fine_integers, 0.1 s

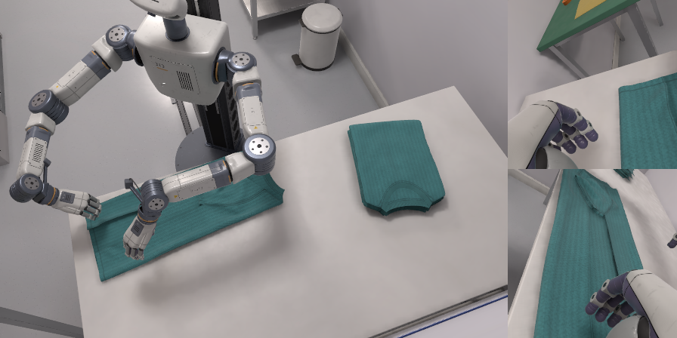R 618 -159 76, 0 2 -100, -30 96 2, 42, tips 15 19 124, 21 75 125, 4 75 125, -13 76 122, -28 78 110. L 678 96 132, 0 0 -100, -93 38 0, 54, tips 15 -12 124, 21 -82 125, 4 -82 125, -13 -83 121, -27 -84 109. Base. Camera 912 588 1333, -43 -18 -89, -32 95 -4
61785,-15919,7626,4694,-31051,-270,4166,1516,1867,12392,2083,7538,12530,422,7526,12517,-1261,7616,12165,-2782,7809,10955,67788,9575,13208,17484,-26064,-32,5445,1490,-1212,12427,2091,-8158,12535,376,-8155,12500,-1273,-8266,12141,-2721,-8400,10920,0,0,0

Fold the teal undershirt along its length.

62248,-13995,7626,5235,-30961,-269,4160,1531,1852,12392,2080,7568,12527,420,7538,12518,-1263,7633,12162,-2779,7860,10956,67789,9593,13216,17487,-26064,-10,5431,1504,-1219,12422,2085,-8140,12533,379,-8157,12497,-1275,-8266,12142,-2711,-8399,10922,0,0,-276
